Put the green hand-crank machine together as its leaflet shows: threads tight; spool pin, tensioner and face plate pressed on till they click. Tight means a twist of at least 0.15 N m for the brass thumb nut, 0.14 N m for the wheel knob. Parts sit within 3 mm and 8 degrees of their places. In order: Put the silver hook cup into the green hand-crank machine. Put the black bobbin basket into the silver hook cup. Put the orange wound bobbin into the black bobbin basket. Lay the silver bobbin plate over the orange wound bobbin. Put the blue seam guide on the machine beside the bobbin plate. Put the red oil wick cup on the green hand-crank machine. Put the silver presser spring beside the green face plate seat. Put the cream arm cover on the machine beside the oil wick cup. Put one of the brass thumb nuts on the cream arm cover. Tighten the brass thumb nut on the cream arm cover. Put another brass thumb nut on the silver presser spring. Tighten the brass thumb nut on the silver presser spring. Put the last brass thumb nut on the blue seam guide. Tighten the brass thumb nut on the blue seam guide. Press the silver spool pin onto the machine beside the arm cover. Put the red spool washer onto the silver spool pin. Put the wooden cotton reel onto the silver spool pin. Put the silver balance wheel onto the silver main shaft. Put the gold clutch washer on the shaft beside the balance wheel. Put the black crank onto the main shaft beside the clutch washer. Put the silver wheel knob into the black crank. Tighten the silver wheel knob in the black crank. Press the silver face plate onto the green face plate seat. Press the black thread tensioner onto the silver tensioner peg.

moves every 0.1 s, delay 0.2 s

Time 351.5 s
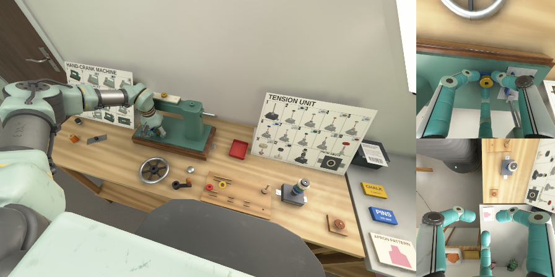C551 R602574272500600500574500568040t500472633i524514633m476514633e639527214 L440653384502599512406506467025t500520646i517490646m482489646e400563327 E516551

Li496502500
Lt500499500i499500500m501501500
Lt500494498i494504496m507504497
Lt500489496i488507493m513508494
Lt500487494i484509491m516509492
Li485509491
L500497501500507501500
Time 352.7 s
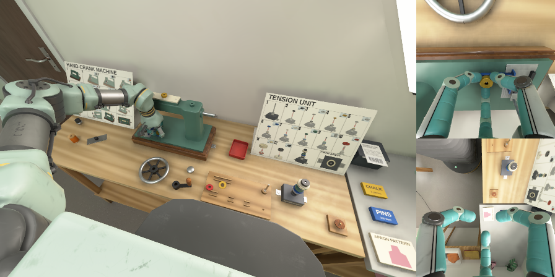C551 R602574272500600500574500568040t500472633i524514633m476514633e640527214 L440653384503599511401504484019t500518645i513491646m483490646e400562327 E516551

L501497501500513503500
hold
hold
hold
hold
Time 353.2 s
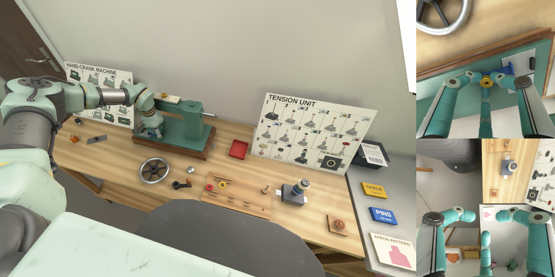C551 R602574272500600500574500568040t500472633i524514633m476514633e639527214 L440653384501599511400500510019t500518646i513492646m484490646e401562328 E516551

L500497500501510501500
L501497500501520503500
L501497500501532505500
L501497500500540506500t500492496i490507494m511505494
L501497500500541506500t500497499i496502499m504502499
L501497500500534505500t500501500i500499500m499500500
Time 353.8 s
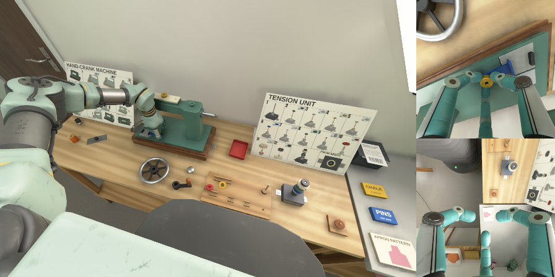C551 R602574272500600500574500568040t500472633i524514633m476514633e640527214 L440653384501599511403498525019t500518646i513492646m484491646e401561328 E516551

L501496500501511501500t500502500i501498500m498499500e504495503
L501496501500488498500t500502500i503499500m498498500e504499503
L501497501500474497500i502499500
L500497501499471496500m499500500
L500497500499473496500
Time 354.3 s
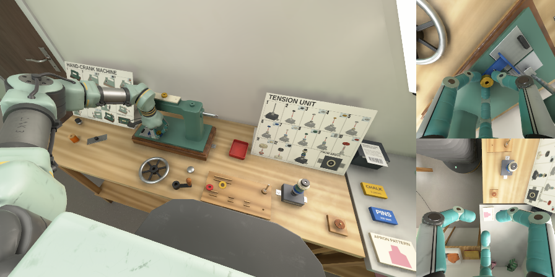C551 R602574272500600500574499568040t500472633i524514633m476514633e640527214 L440653384500599511416494553024t500521646i515491646m482489646e402560329 E516551

L499498499499474496500
L499498498499474496500
L499499498499472496500t500500499m501500500
L500498499499459494500
L500498500499446492500t500496501i498502501m502501501
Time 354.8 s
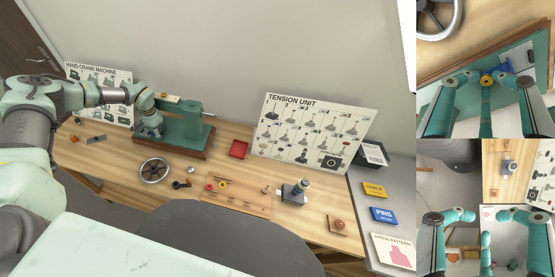C551 R602574272500600500574500568040t500472633i524514633m476514633e639527214 L440652384501599511402499519026t500522646i517490646m481489646e401560328 E516551

L500498501499441491500t500497501i497502501m503502501
L499498501499448492500t500496500i496502500m504502500
L500498500499476496500t500501500i495503500m500500499e502501501
L499498500499508501500t500496498i496502498m504503498
L500498499500539506500t500491496i490506494m510507495
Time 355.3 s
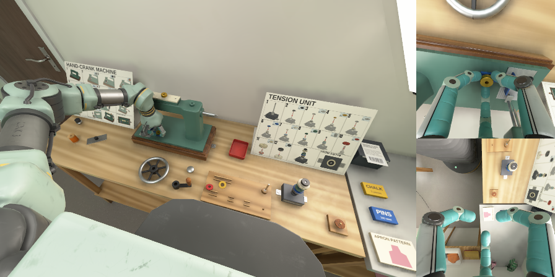C551 R602574272500600500574500568040t500472633i524514633m476514633e639527214 L440652384503599513410508457022t500520647i515491647m483489647e399563327 E516551

L500498499500559509500t500486494i484509490m516510492
L501498500500570511500t500487494i483511489m517511491
L501497500500573511500t500491496i488509493m513508494
L500498501500559510500t500496499i497505498m504502498
L499498500500542507500t500500499i502502500m498498500
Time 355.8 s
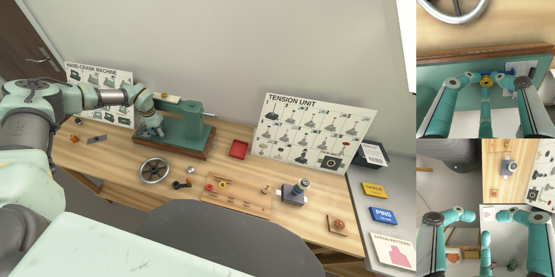C551 R602574272500600500574500568040t500472633i524514633m476514633e640527214 L440653384502599512400503496020t500518646i512489647m484491646e400562328 E516551

L499498499500527505500t500500499i505504500m496498501
L499499499500500500500t500502499i508505501m495497501
Li505501500m496498500
L501499499t500501500i503500500m498499500
Lt500501500i504499500
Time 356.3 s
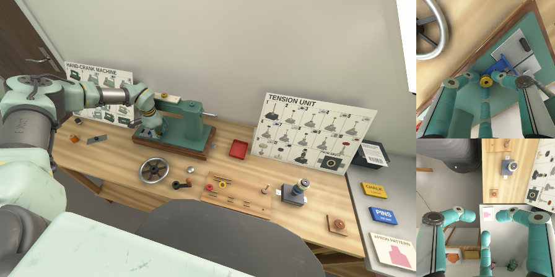C551 R602574272500600500574500568040t500472633i524514633m476514633e640527214 L440653384501599512413495549025t500521646i515488647m482489647e401560328 E516551

hold
Li502500500
hold
hold
L500498498
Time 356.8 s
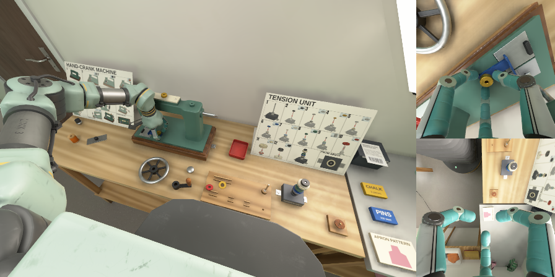C551 R602574272500600500574500568040t500472633i524514633m476514633e639527214 L440653384501599511409496542030t500523646i520488647m480488647e401561328 E516551

L499497498
L499497498500493499500
L499497498500482497500
L499498498500468495500
L499499498500456494500
L499499499500448492500
L500499499499444492500
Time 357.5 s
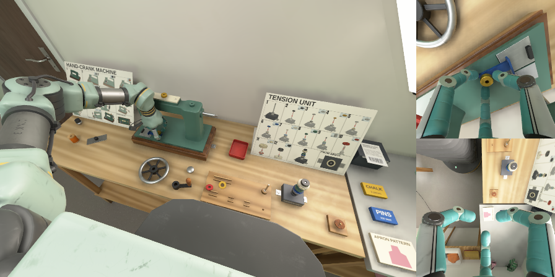C551 R602574272500600500574500568040t500472633i524514633m476514633e639527214 L440652384501599511404498528030t500523646i520488647m480488647e400561328 E516551

L500499499499446492500e498505497
L500498500499451493500
L499498499500464495500
L499499499500478497500
hold
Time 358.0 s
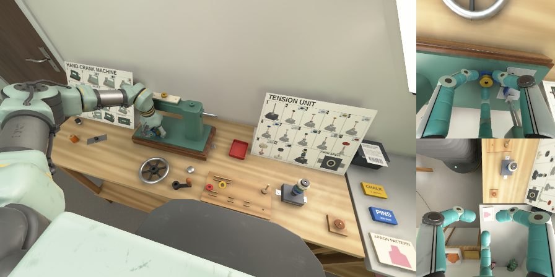C551 R602574272500600500574500568040t500472633i524514633m476514633e639527214 L440652384503599512409508460030t500523646i520488647m480488647e399564326 E516551

hold
hold
L500498499i499501500m500501500
Lt500496501i495503500m504503500
hold
Lt500495500i495503500m504503500
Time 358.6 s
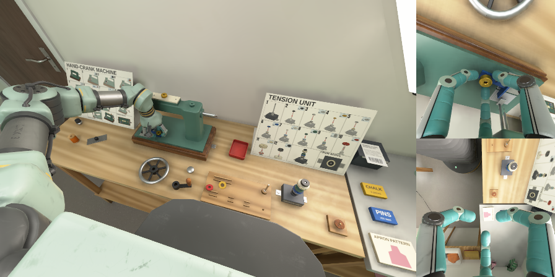C551 R602575272500600500574500568040t500472633i524514633m476514633e639528214 L440653384503599513419510443030t500523646i520488647m480488647e398564326 E516551

Lt500494500i495503500m500500499
Lt500498499i498501499m502501499
Lt500494497i493505496m509505496
Lt500491495i488507493m514508494
Li488508493
L500498499500508501500t500491496
L500498499500520502500
